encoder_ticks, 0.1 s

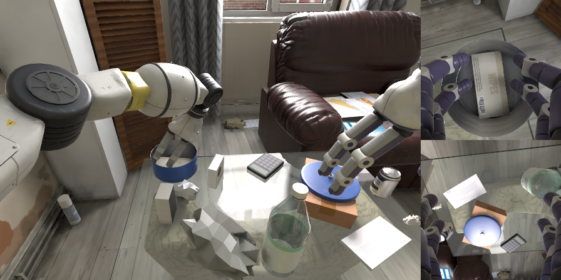R joints 125 51 -93 111 111 -100 -34, 630 -342 736, 0 0 -100, -8 100 0, 202, tips 29 -117 235, 29 116 235, -29 116 235, -29 -116 235. L joints 111 1 -127 45 -81 90 33, 976 258 507, 6 50 -86, 99 -11 0, 82, tips 29 54 235, 29 -54 234, -29 -54 234, -29 54 234. Torso joints 214. Camera 231 8 1083, 82 8 -56, 9 -100 0
3474,2629,986,3306,3315,911,1665,202,29,-117,235,29,116,235,-29,116,235,-29,-116,235,3307,2054,606,2558,1123,3071,2420,82,29,54,235,29,-54,234,-29,-54,234,-29,54,234,214

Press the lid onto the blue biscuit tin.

3474,2629,986,3306,3315,911,1665,202,29,-117,235,29,116,235,-29,116,235,-29,-116,235,3307,2054,606,2558,1123,3071,2421,84,29,54,235,29,-55,234,-29,-54,234,-29,54,234,214
